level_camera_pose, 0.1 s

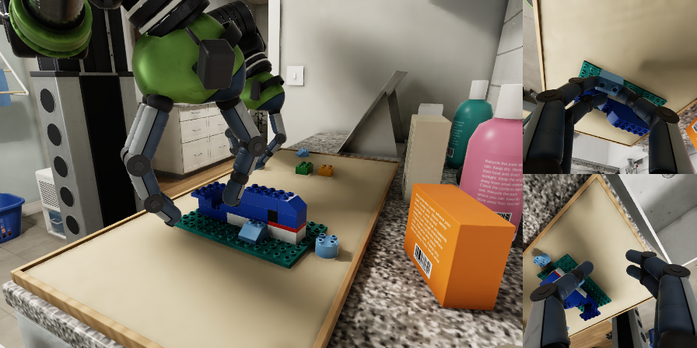R -56 107 267, 0 100 0, -88 0 -48, 43, tips 0 -31 145, 12 29 147, -12 30 146. L -17 145 561, -12 98 -14, 97 9 -22, 18, tips 0 18 145, 12 -23 147, -12 -10 143. Base. Camera 251, 0 30 95, 100 0 0
R486527317500600500412500452043t500500500i500500500m500500500 L496536390488598486597509478018t500500500i500500500m500500500 B500500500

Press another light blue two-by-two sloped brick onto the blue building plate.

R486527317500600500412500452044 L483534379486598486595510472003t500489497i500517494
